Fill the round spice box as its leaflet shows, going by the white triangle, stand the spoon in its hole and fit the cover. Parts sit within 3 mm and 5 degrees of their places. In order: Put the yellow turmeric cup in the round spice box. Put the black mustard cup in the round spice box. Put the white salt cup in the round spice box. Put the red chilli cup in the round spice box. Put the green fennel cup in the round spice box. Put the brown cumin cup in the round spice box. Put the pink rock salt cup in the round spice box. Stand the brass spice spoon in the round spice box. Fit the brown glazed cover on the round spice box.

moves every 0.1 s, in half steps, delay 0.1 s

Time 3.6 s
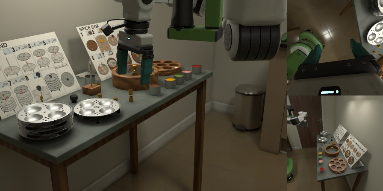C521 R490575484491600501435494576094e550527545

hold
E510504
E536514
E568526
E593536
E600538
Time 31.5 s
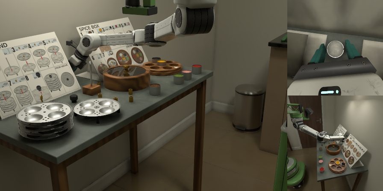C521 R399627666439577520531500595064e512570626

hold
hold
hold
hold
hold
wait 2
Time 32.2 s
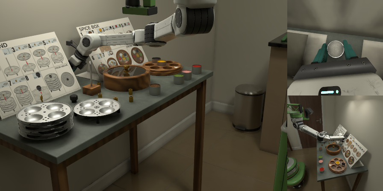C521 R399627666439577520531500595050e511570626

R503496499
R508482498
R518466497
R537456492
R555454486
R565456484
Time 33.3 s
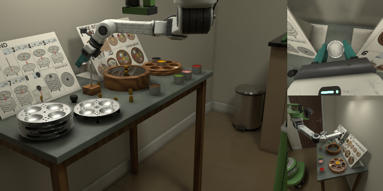C521 R420610660439576520531500595050e538564633

R600466468
R605470487
R603480518498504499500
R598488546498510499500
R591494569500512500500
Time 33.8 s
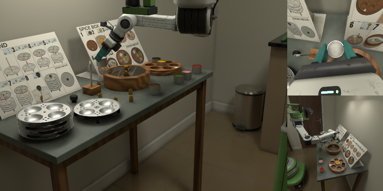C521 R446602655439577521532500595050e564562631

R585498580500512500500
R580500586500512500500
R576502588500512500500
R576502588500512500500
R574502587500512500500
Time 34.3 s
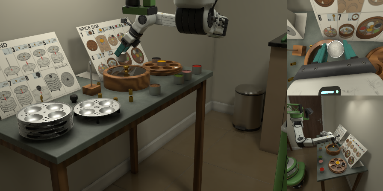C521 R469602676442577527542500591050e578562626

R574502587502512501500
R577504586502512501500
R577504586500512500500
R574508587500512500500
R570520582500514500500
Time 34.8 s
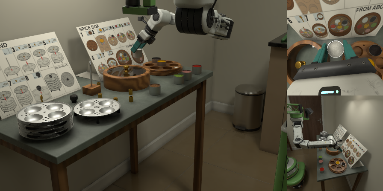C521 R489603699445577533552500586050e582563624

R565530575501514498500
R544536551501510498500
R525538528502506501500
R510526511502504501500
hold
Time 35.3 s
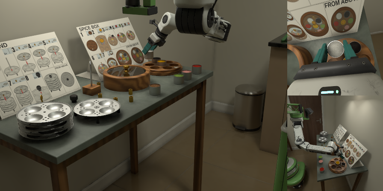C521 R503611715448577538559500580050e579567624

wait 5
R498498499
hold
hold
hold
R500520500
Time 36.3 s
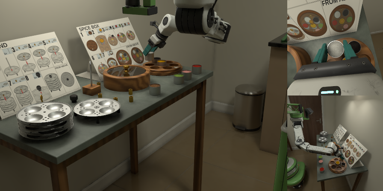C521 R503612716449576539560500580050e579567624

R500538500
R499540497
R501526498
R500522500
R500520500
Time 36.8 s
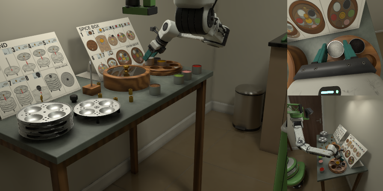C521 R503620716449576539560500580050e578571623

R498520499
R500518500
hold
hold
R500500500
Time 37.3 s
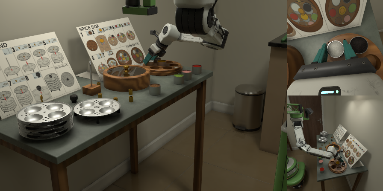C521 R503624716449576539560500580050e577574623

hold
hold
R500500500500500500510
R500500500500500500507
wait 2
R500486500
R503464499500504500500
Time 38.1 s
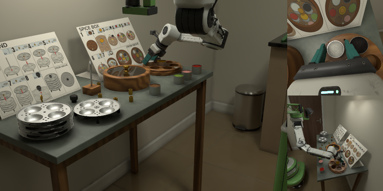C521 R503624716449577539560500580057e577574623

R519446495500514500500
R545444487498526499500
R564454482498534499500
R569470480497536501500
R575484479497538501500e558482469
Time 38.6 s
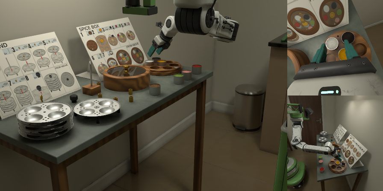C521 R513612713458577548575500566057e587566621

R584492475498538499500
R593496471498538499500
R599500470497538498500
R601502469497538498500
R600502468498538499500
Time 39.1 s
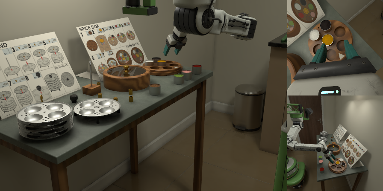C521 R537611706477578558593500536057e603561610

R595504468498538499500
R586506471498538499500
R580510475497538501500
R574518476497536501500
R561524478498530499500
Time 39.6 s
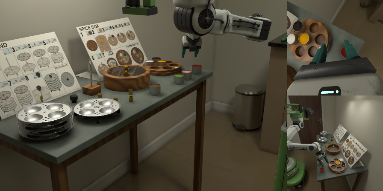C521 R560613698498579562600501502057e614561599

R543532486499522497500
R526528492498514499500
hold
hold
hold
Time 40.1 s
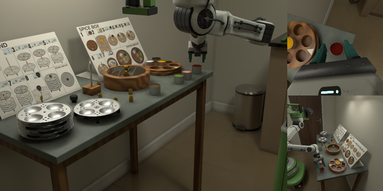C521 R569619695507579560599500488057e616564595

R504516498500500500511
R507532495
R505540496
R501536498
R500522500
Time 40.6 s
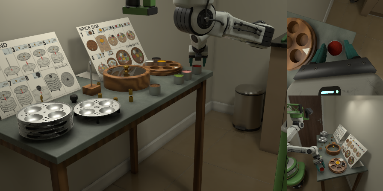C521 R569625695507579560599500488058e615567594

hold
R500500500
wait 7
R500500500500500500472
hold
hold
hold
hold
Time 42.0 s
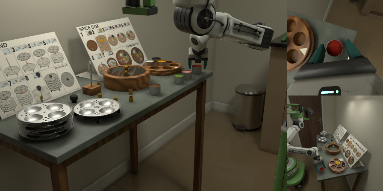C521 R569627695507579560599500488065e615569594

hold
hold
hold
R500486500
R498462499
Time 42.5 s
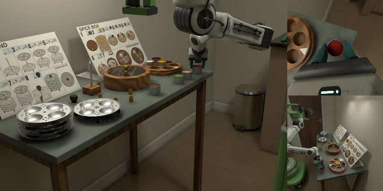C521 R569627695507579560599500488050e615569594

R483438502501496498500
R458426505500494500500
R429430507500492500500
R407448508500492500500
R394466510500492500500
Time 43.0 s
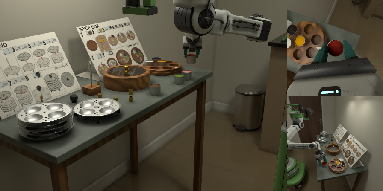C521 R558611696505579561600500492050e614561599

R389480512500494500500
R387488511500494500500
R387494511500492500500
R390498510500492500500
R392506511502492501500
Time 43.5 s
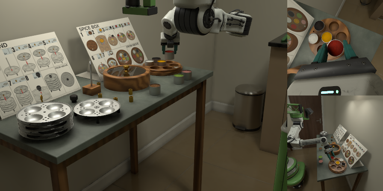C521 R529607699501580561600500499050e599559615

R410518508502494501500
R441528505500496500500
R471524502
R488512500500498500500
hold
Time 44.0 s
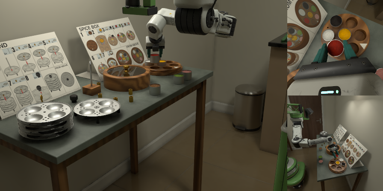C521 R512612701498579561600500503050e585561623

hold
hold
hold
R502518501
R502534501
R502536501
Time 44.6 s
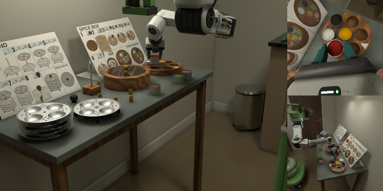C521 R512615701498580561600500503050e585562623

R503528499
R501522498
R500520500
R500520500
R500520500
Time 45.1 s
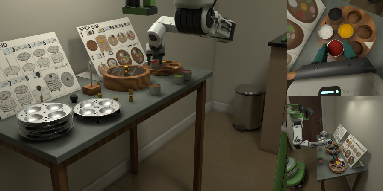C521 R512622701498579561600500503050e584566622

hold
hold
hold
R500500500500500500518
hold
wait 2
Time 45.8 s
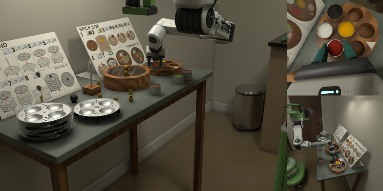C521 R512625701498579561600500503050e584568622

hold
hold
R501488498
R501466498
R510450483
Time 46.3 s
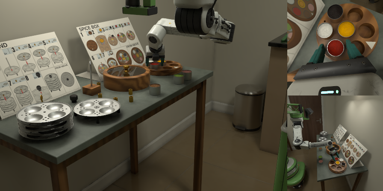C521 R512624701498579561600500503068e584567622

R524446459
R540454435
R547470419
R551488412498502499500e567490453
R552496410
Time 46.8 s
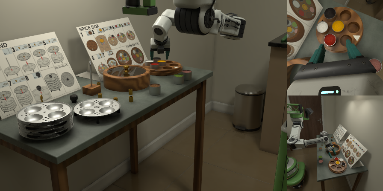C521 R519612688498579561600500503068e596562616

R555502409
R555506409
R552512410497502501500
R549518415
R539524433
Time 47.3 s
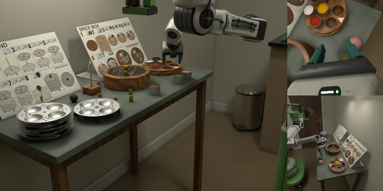C521 R533613665499580560600500502068e612563600

R525530457
R511526477
R505514491
hold
R500500500
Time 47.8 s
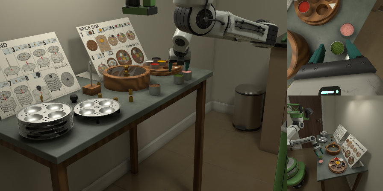C521 R539619654499580560600500502068e618566590

hold
hold
hold
R503516502
R505532503
R503540502
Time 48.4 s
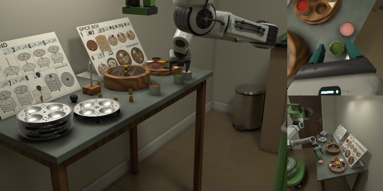C521 R540621654499580560600500502068e618566590

R501536498
R501522498
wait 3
R500498500500500500472
hold
hold
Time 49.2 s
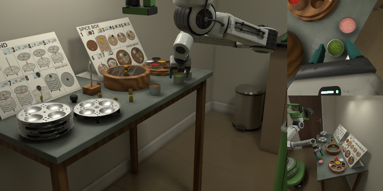C521 R540627654499580560600500502068e618570588

hold
hold
hold
hold
hold
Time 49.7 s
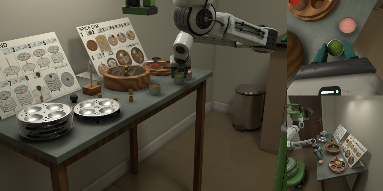C521 R540627654499580560600500502051e618570588

R500488500
R501466503
R498444515
R496430535500502500500e493452535
R494432559e482452547
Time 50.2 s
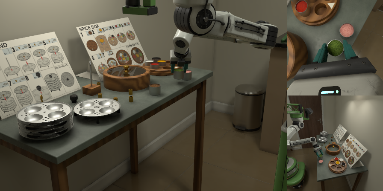C521 R540619656499580560600500502050e618567590

R492446581500504500500
R490464596
R489478602500502500500
R488486604
R488492604503502499500
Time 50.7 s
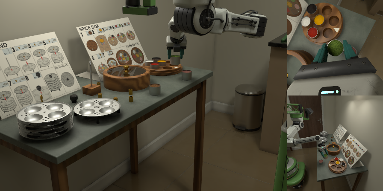C521 R537608680501581559600500499050e611558603

R490494605503502499500
R490494605502502501500
R490494605500502500500
R488496604501502498500
R489502602503504499500
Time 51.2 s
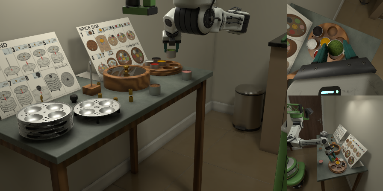C521 R534606708502581559600500497050e597556617

R490512596
R493522579502502501500
R496530551
R499528522
R500514507
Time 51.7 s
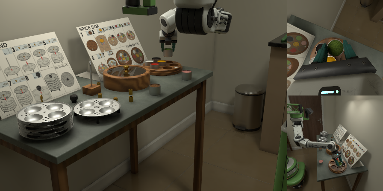C521 R532611728503581559600500495050e581557626

hold
hold
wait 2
R501514498
R503530499
R502534501
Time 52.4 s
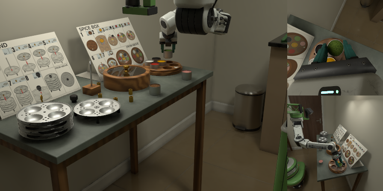C521 R532613728503580560600500495050e580559627

R500528500
R498522499
R501518498
R501516498
R500518500
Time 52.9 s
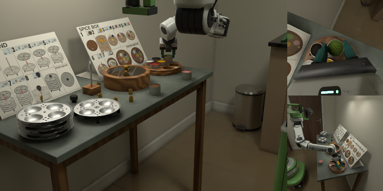C521 R532620728503580560600500495050e579562626

R500516500
R500514500
hold
R500502500
hold
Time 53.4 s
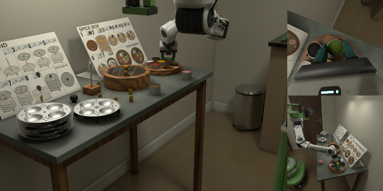C521 R532624728503580560600500495050e578564626

hold
R500498500
hold
hold
hold
R500500500500500500510
R500500500500500500506
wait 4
R500490500
R501470498500498500500
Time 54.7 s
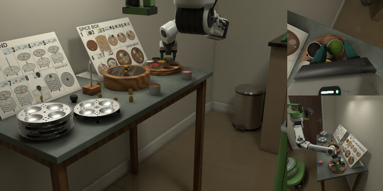C521 R532624728503580559600500495056e578564626

R498452487500492500500
R491444460500484500500
R482450432498474499500
R479464413498468499500
R476482403498466499500
